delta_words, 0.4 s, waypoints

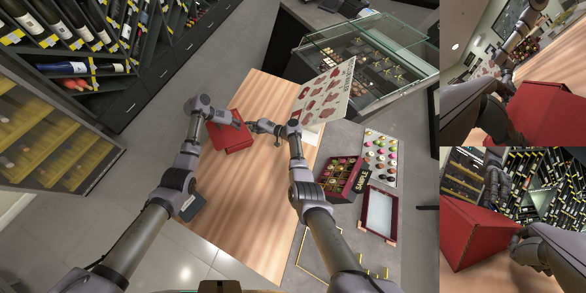R 188 742 430, -49 86 16, -61 -47 64, 0, tips 33 78 95, 27 111 122, 5 40 64, -11 38 59, -27 36 54. L 45 656 399, 28 95 12, -96 27 11, 85, tips 13 -1 126, 25 -100 126, 5 -101 125, -11 -40 66, -27 -38 60. Base. Head 0 66. Camera 1639, 0 91 41, 100 0 0

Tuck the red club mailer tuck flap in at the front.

R left 1 near 1 tipaway 0t500500501i501506498m500500500r500500500l500500500 L right 9 up 14 away 3 tipnear 2 tipleft 4 open 1t501503500i500500500m500500500r500500499l500500499 B500500500 E500500
